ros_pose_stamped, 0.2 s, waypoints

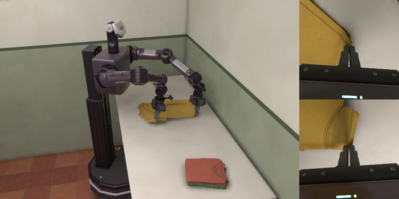R 374 -108 64, -16 -6 -99, 72 -69 -7, 3. L 630 83 29, 0 0 -100, 88 -48 0, 3. Base. Camera 764 -1615 1087, -24 84 -49, 96 26 -2
right_pose: {position: {x: 0.3741, y: -0.1078, z: 0.0640}, orientation: {x: -0.914, y: -0.397, z: 0.086, w: 0.003}}
right_gripper: {position: 0.0034}
left_pose: {position: {x: 0.6295, y: 0.0831, z: 0.0288}, orientation: {x: -0.860, y: -0.510, z: -0.001, w: 0.001}}
left_gripper: {position: 0.0031}
base: {forward: 0.0000, left: 0.0000, turn_left: 0.000}

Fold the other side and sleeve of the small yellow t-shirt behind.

right_pose: {position: {x: 0.3718, y: -0.1000, z: 0.0773}, orientation: {x: -0.922, y: -0.371, z: 0.112, w: 0.006}}
right_gripper: {position: 0.0052}
left_pose: {position: {x: 0.6272, y: 0.0854, z: 0.0319}, orientation: {x: -0.880, y: -0.476, z: -0.001, w: 0.001}}
left_gripper: {position: 0.0056}
